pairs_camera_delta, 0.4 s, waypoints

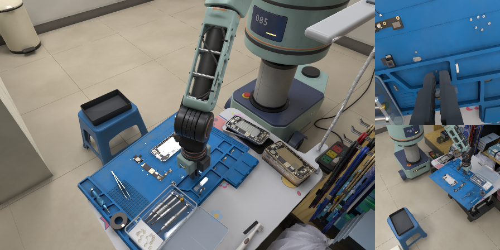R 19 157 764, 1 70 71, 68 -53 50, 6. Camera 1083, -1 -70 -71

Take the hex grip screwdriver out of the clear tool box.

position x=-1 y=-11 z=-11 grip=+2
